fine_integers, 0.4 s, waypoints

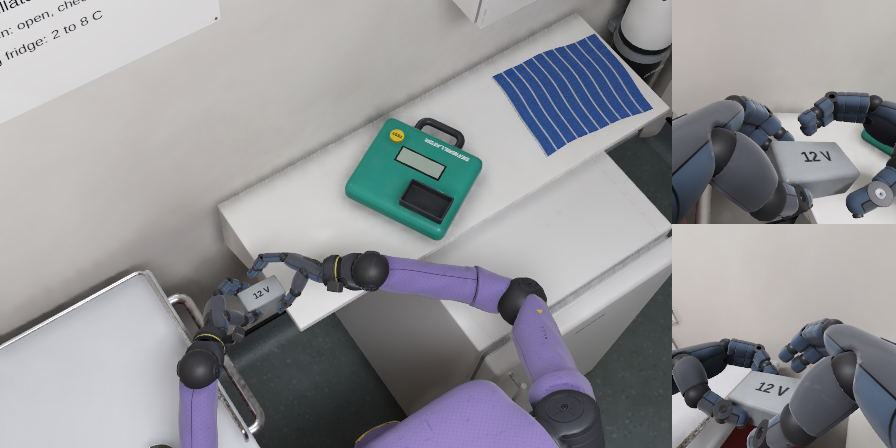R 595 -14 1039, 2 85 -53, 99 7 15, 70, tips 17 -3 106, 26 83 106, 7 83 106. L 600 31 1024, 1 -81 -58, -100 0 -1, 40, tips 17 -10 106, 26 -66 107, 7 -66 107. Camera -53 322 2676, 38 -28 -88, -55 -83 3
59522,-1357,103854,-15014,-17590,-9906,7023,1664,-270,10554,2632,8314,10644,718,8314,10644,60000,3055,102359,16428,-16600,8619,4005,1651,-1041,10566,2632,-6605,10663,718,-6607,10664

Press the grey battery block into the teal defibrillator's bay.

59559,-467,103703,-15025,-17586,-9914,7006,1685,-249,10513,2632,8328,10618,718,8329,10618,59995,3055,102427,16454,-16544,8700,2476,1951,-3633,10065,2632,-4911,10163,718,-5708,10463
